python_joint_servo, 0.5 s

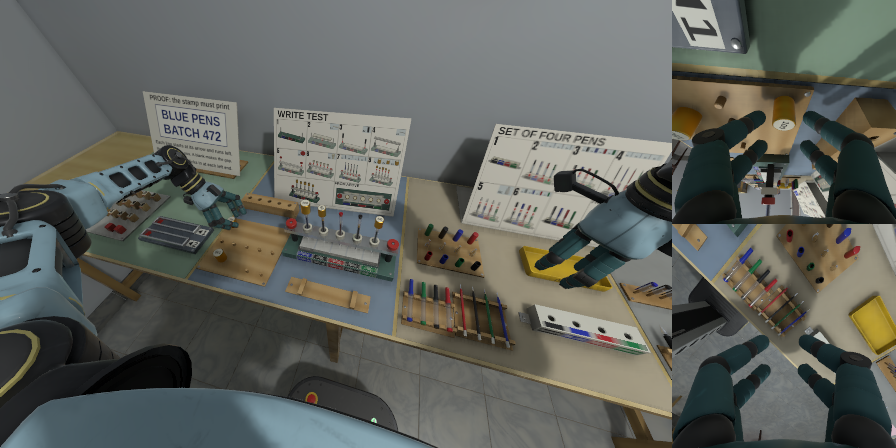R joints 141 68 -124 119 112 -94 87, 391 -277 258, 0 0 -100, 76 -65 0, 30, tips 19 -23 131, 19 23 131, -19 24 131, -19 -23 131. L joints 76 66 -95 56 -54 77 -14, 492 447 41, 4 -50 -87, 100 9 0, 38, tips 18 27 131, 19 -27 131, -19 -27 131, -19 27 131. Torso joints 654. Base. Head 15 50. Camera 127 21 568, 62 17 -77, 26 -97 0
right.servo_j([2.464, 1.181, -2.167, 2.083, 1.956, -1.636, 1.522])
right.gripper.move(0.030)
right.move_thumb(0.019, -0.023, 0.131)
right.move_index(0.019, 0.023, 0.131)
right.move_middle(-0.019, 0.024, 0.131)
right.move_ring(-0.019, -0.023, 0.131)
left.servo_j([1.326, 1.158, -1.658, 0.984, -0.945, 1.348, -0.240])
left.gripper.move(0.038)
left.move_thumb(0.018, 0.027, 0.131)
left.move_index(0.019, -0.027, 0.131)
left.move_middle(-0.019, -0.027, 0.131)
left.move_ring(-0.019, 0.027, 0.131)
torso.move(0.654)
base.move(0.000, 0.000, 0.000)
head.move(0.263, 0.871)

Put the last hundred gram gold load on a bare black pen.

right.move_thumb(0.019, -0.023, 0.132)
right.move_index(0.019, 0.024, 0.131)
right.move_middle(-0.019, 0.023, 0.131)
left.gripper.move(0.005)
left.move_thumb(0.018, 0.012, 0.129)
left.move_index(0.019, -0.011, 0.128)
left.move_middle(-0.019, -0.011, 0.128)
left.move_ring(-0.019, 0.010, 0.128)
head.move(0.263, 0.870)
